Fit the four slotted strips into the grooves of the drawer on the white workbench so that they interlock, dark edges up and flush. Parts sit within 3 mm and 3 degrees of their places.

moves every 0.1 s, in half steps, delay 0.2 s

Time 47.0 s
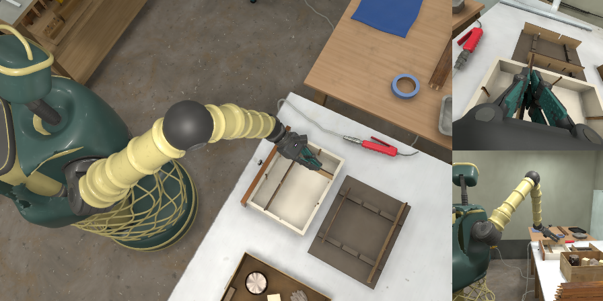C569 R545837351568558455445500416005e459702335

R501508498
R501506498502500501500
hold
hold
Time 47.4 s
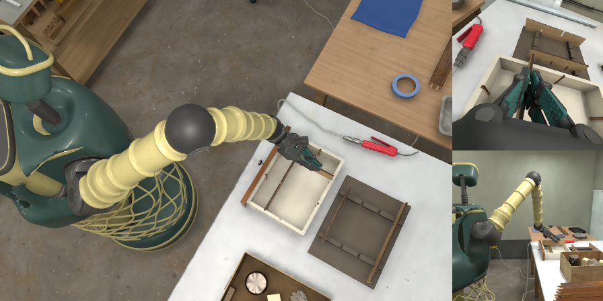C569 R546839351568560457446501416005e460703334

R498510499
R498522499499502502500
R500526500
R499524502
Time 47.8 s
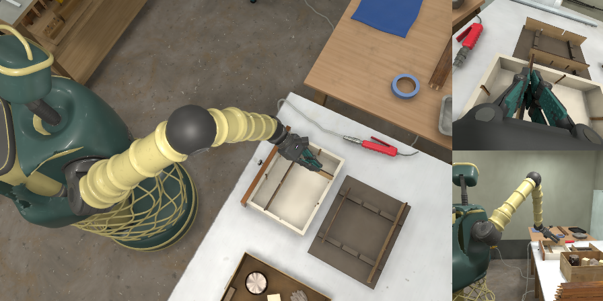C569 R546840350567560457446501416005e461704334

R497522500
R497524500
R500526500
R500522500
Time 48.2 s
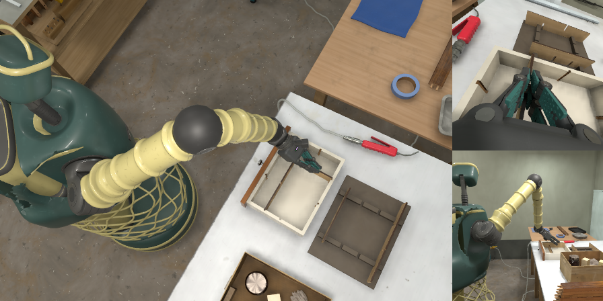C569 R546846351567560456445500416005e464708335

R500512500
R497508500
hold
hold
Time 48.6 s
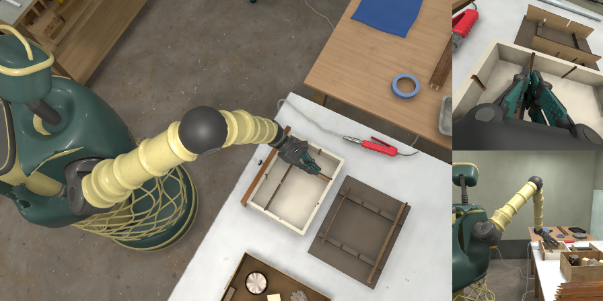C569 R546850350567560456445500416005e465710336

R500502500500500500510
R500502500500500500509
R500502500
hold
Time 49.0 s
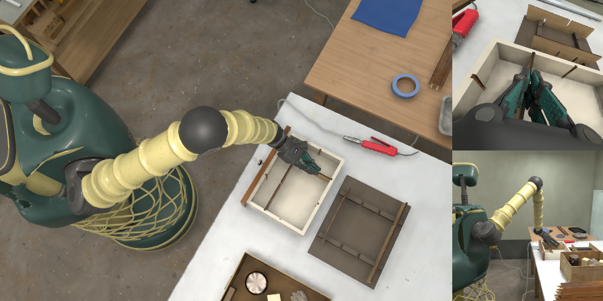C569 R546850350567560456445500416016e466710336

hold
hold
hold
hold
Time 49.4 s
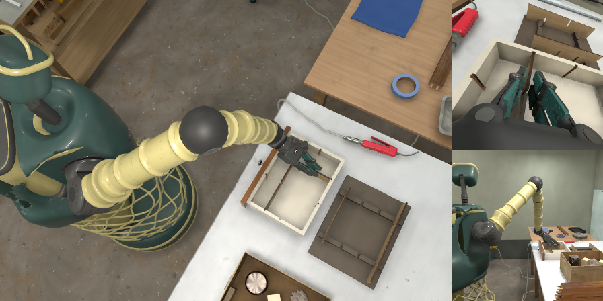C569 R546850350567560456445500416015e466711336

hold
R500464500500500500517
R501426498500498500500e459446482
R507402490500484500500e445430457
R519404477500466500500e445432422
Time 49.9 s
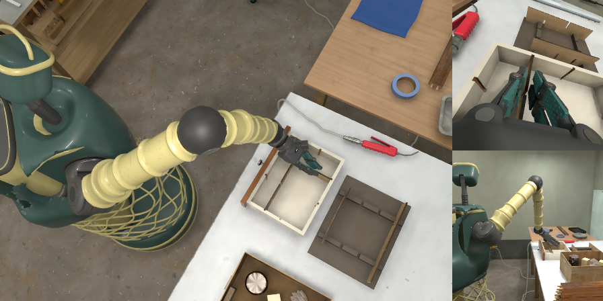C569 R546843350567560457446500416031e462705334

R544428453501452498500e460454379
R560458435501442498500e478484352
R564482430501442498500e489506350
R557492436501448498500
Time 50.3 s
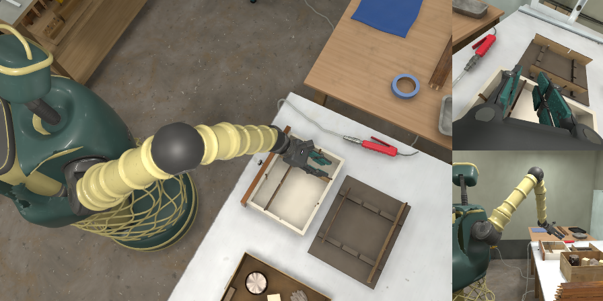C569 R555827341578559480476500403032e453695311

R552496439501452498500
R554500433501452498500
R554502430501450498500
R553502435501450498500
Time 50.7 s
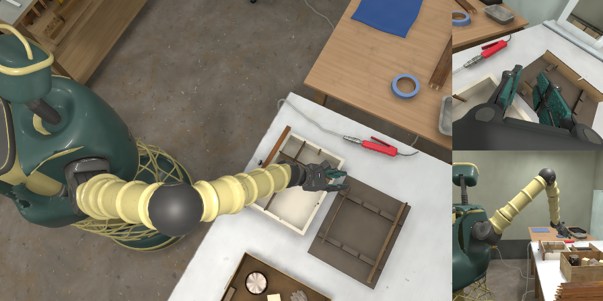C569 R567825328580559510512500401032e452703279

R553500438502450497500
R555500436502452497500
R557502430502450497500
R559502430501448498500
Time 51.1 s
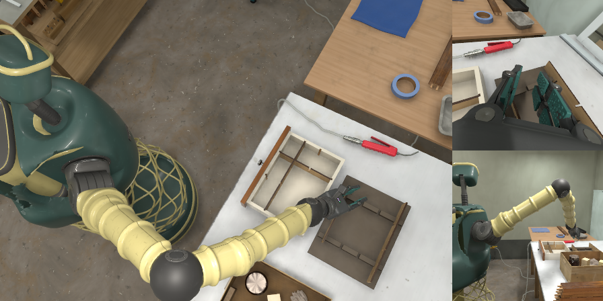C569 R578826314572558537546500411032e449723248

R560502422501446498500e515622439
R561500421504446498500e536598485
R561502421504456498500e551576518
R564506420502470497500e557566534
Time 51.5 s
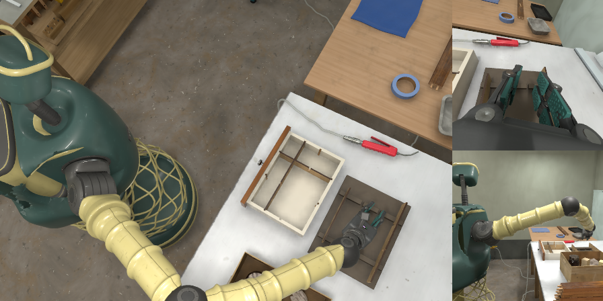C569 R591826298552558563577500436032e453747236

R557514430501484498500e553560536
R541524451
R525522476
R512512494500502497500
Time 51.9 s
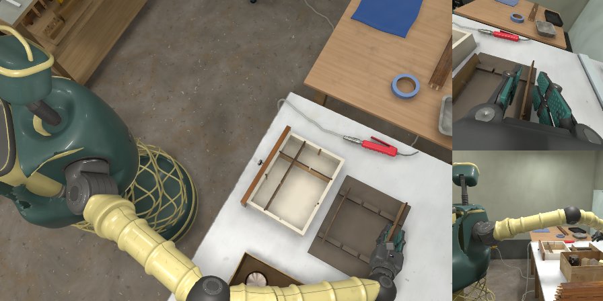C569 R603829283542557570586500448032e463759243

hold
hold
hold
hold
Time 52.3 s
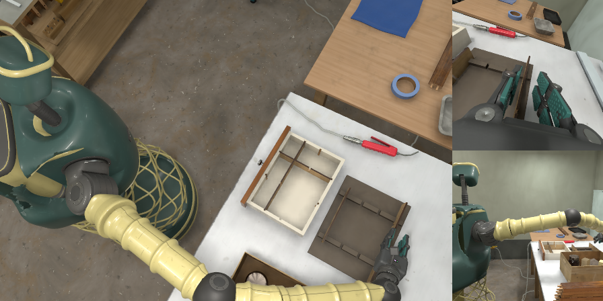C569 R604831282543557570585500448032e465761244

R498500499
hold
R499500494
R498500496
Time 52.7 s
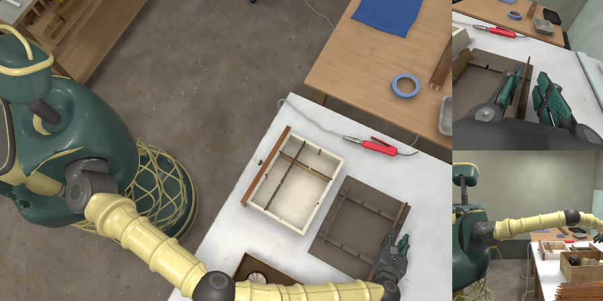C569 R604831282543557570585499448032e465761244

R498498499
hold
hold
hold
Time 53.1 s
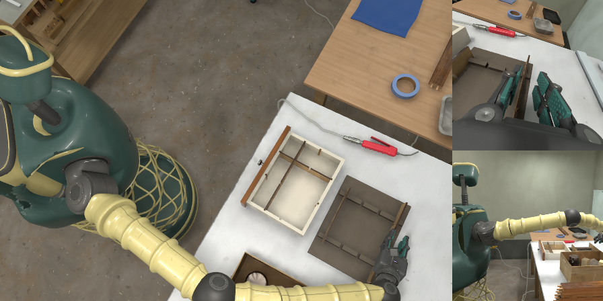C569 R604831281543557570585499448032e465761244

R497522500
R496548499
R497564500497500500500
R497562500
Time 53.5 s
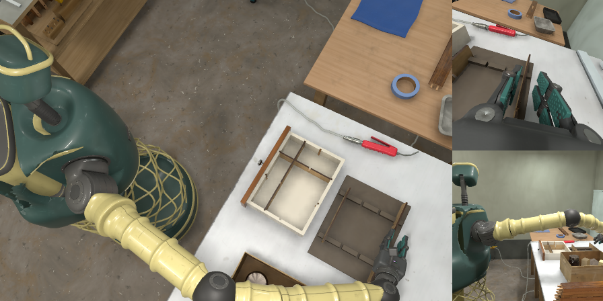C569 R604836281543557570585500448032e465764244

R496552502
R498538503
R498518503
R498506503
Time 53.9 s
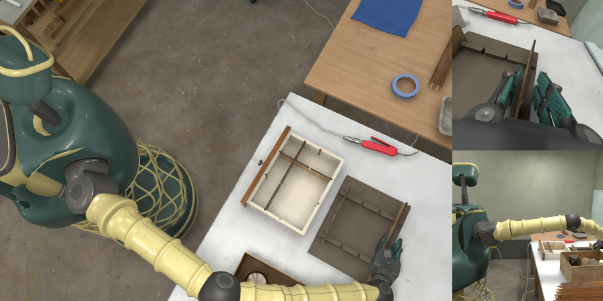C569 R604848281543557570585499448032e467769245

hold
R499498502500500500468
hold
hold
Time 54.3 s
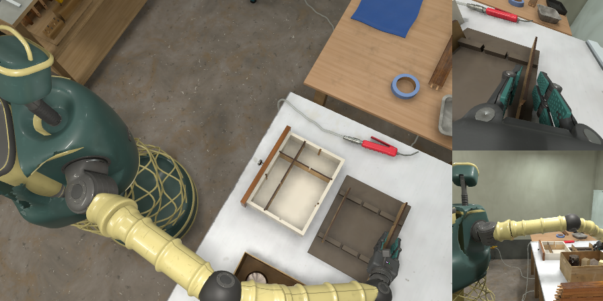C569 R604849281543557569585499448029e467770245

hold
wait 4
R499496504
R498496506
hold
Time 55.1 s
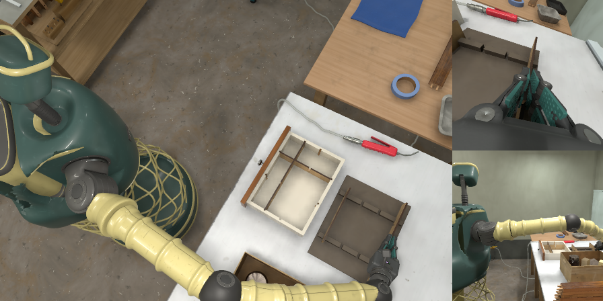C569 R604849281543557569585499448005e467770245

hold
R499472502
R499448502
R499424502
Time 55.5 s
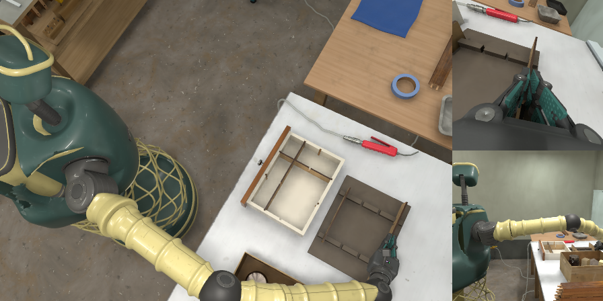C569 R604847281543557570585499448005e467769244

R499416504e485462494
R499424504
R498444503
R499468502500500500500
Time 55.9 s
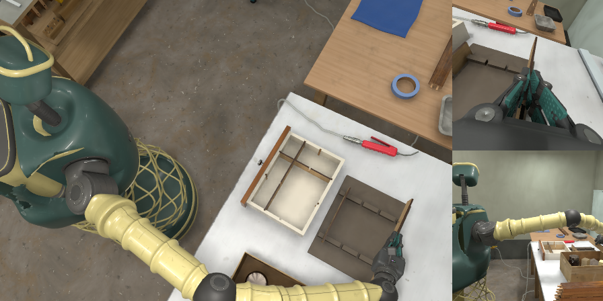C569 R604831281543558569585499447005e464760243

R500488500
hold
hold
hold
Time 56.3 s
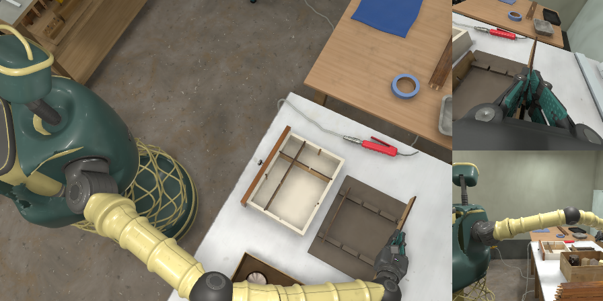C569 R604827282543558569585499447005e464759243

hold
hold
hold
R498496503
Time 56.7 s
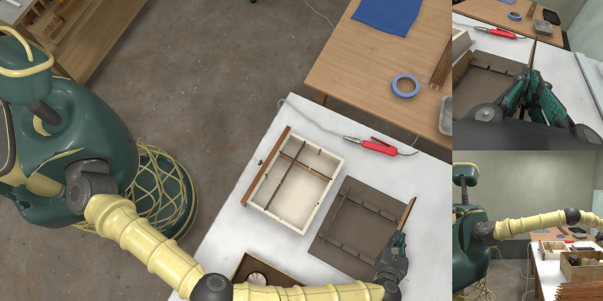C569 R604828281543557569585499447005e464759243

hold
R499498502
hold
hold
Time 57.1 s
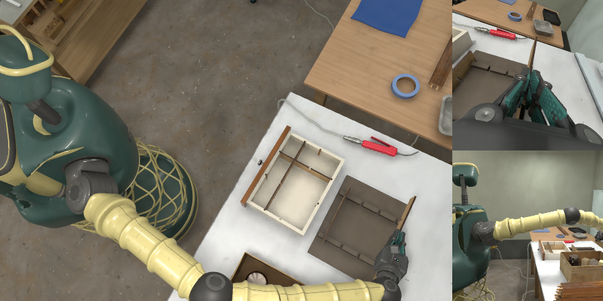C569 R604827282543558569585499447005e464758243

hold
R473494523
R448494544
R427492555
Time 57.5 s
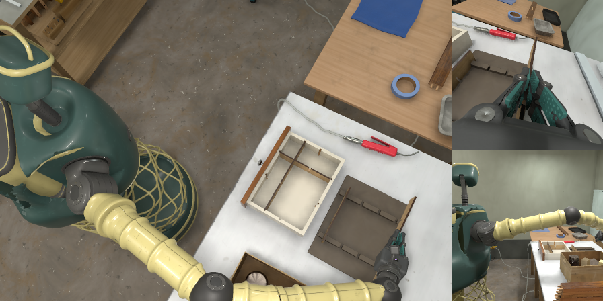C569 R602828283543558569585499447005e462757242

R419492562503500500500
R416492567
R417494565
R418494564e455476470
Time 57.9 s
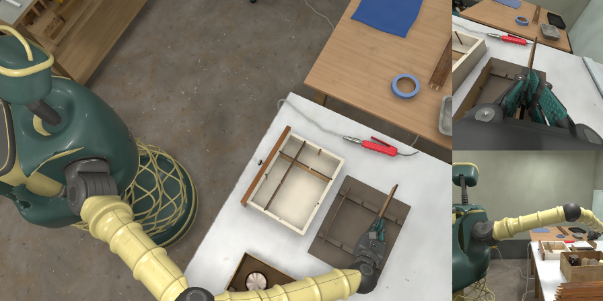C569 R586826296545556569584499446005e451749232

R418494564
R417494565502500501500
R416494567
R417494565
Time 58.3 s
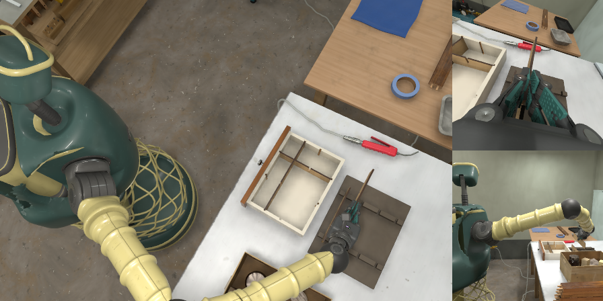C569 R570826308545556569584499446005e443745228

R417494565
R419494567
R419496567501500498500
R422504562
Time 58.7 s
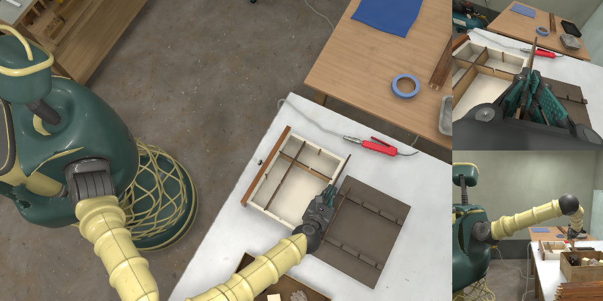C569 R550825324545556570584499446005e435737225

R427514555
R448526541
R469532525
R487528511
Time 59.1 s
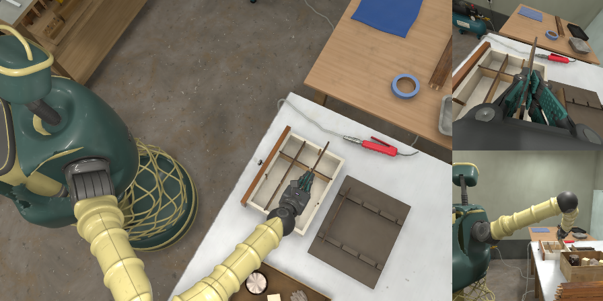C569 R535828335546555570584499445005e433735224

R495516504
R499506502
R499504502
hold
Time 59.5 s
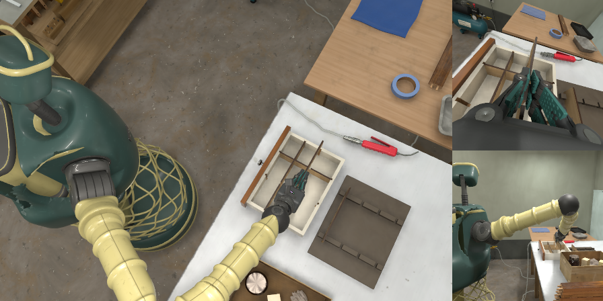C569 R534832336546555570584499446005e434739224

hold
hold
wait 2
R500500500
R500500497
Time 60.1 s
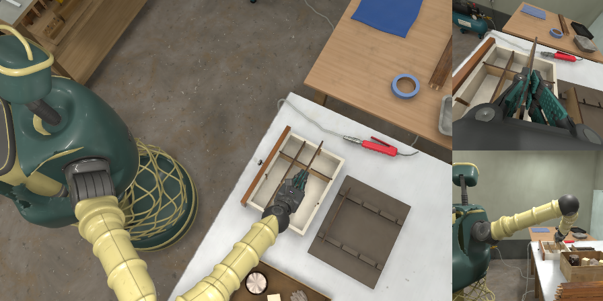C569 R534832337546555570584499446005e434739224

hold
hold
R499500502
hold
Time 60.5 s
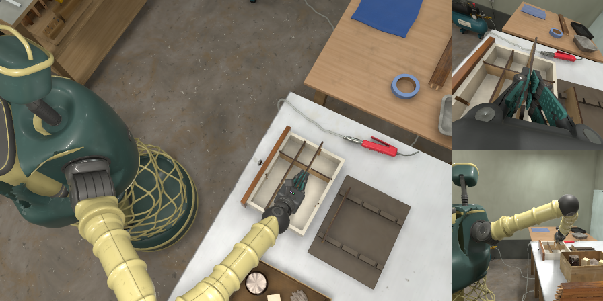C569 R534833336546555570584499446005e434739223

hold
R500506497
R499514494
R499516494
R498514496
R495508496
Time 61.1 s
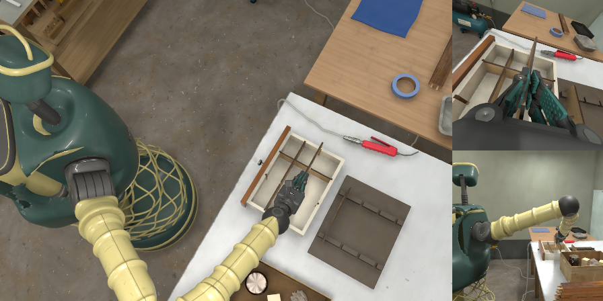C569 R534835335546555570584499446005e435741223

R494504495
R497504498
R499508502498500503500
R502508501
